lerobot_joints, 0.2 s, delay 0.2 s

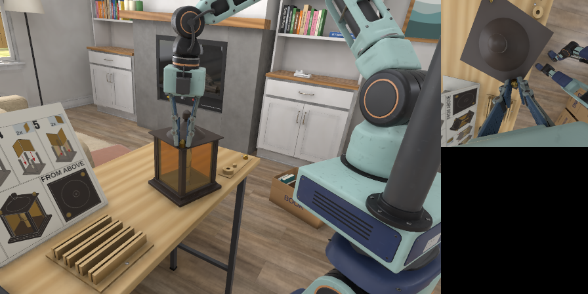R joints 12 43 68 109 133 -60 107, 393 283 1003, 1 1 -100, -52 -86 -2, 17. Torso joints 406. Base. Camera -228 571 1277, 77 -51 -39, -52 -85 8
{"j1.pos": 11.8, "j2.pos": 43.4, "j3.pos": 67.6, "j4.pos": 109.2, "j5.pos": 132.7, "j6.pos": -60.2, "j7.pos": 107.4, "grip.pos": 12, "t1.pos": 405.6, "forward.pos": 0.0, "left.pos": 0.0, "turn_left.pos": 0.0}

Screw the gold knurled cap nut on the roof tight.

{"j1.pos": 11.6, "j2.pos": 43.6, "j3.pos": 67.4, "j4.pos": 108.7, "j5.pos": 133.1, "j6.pos": -60.8, "j7.pos": 107.4, "grip.pos": 25, "t1.pos": 405.6, "forward.pos": -0.1, "left.pos": 0.2, "turn_left.pos": 0.0}
